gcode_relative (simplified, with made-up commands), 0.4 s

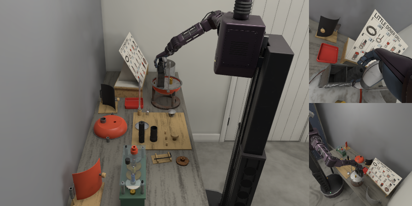R 441 -470 271, -1 -2 -100, 96 -29 0, 43, tips 13 11 105, 20 67 106, 5 67 105, -8 34 52, -18 34 47. Base. Camera 170 1115 983, 16 -84 -52, -98 -20 3

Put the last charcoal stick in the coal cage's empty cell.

G91 G1 X0.0 Y0.3 Z1.8 A0.0 B0.0 C0.0 S43.3
M100 (middle) 0.0 1.0 0.0
M100 (ring) 0.0 -1.0 1.4
M100 (little) 0.6 -1.2 1.6
